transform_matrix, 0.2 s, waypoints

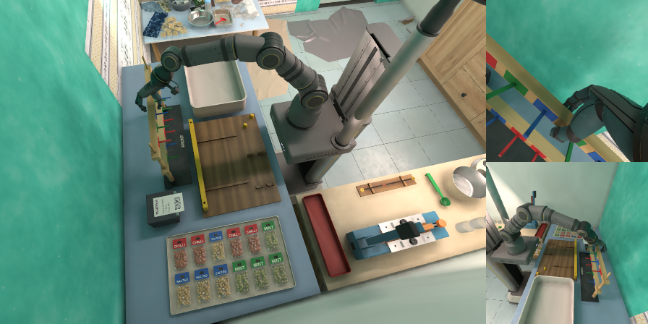R 674 -70 272, 10 9 -99, 99 2 10, 38, tips 13 14 105, 18 65 106, 4 64 105. Base. Camera 492 569 1001, -13 -42 -90, -97 23 3
matrix: -0.033 0.995 0.096 0.674 0.995 0.024 0.092 -0.070 0.090 0.099 -0.991 0.272; gripper: 0.038; thumb: 0.013 0.014 0.105; index: 0.018 0.065 0.106; middle: 0.004 0.064 0.105
base: 0.000 0.000 0.000

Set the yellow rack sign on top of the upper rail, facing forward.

matrix: -0.033 0.995 0.096 0.672 0.995 0.024 0.093 -0.069 0.090 0.098 -0.991 0.284; gripper: 0.037; thumb: 0.013 0.015 0.105; index: 0.018 0.063 0.106
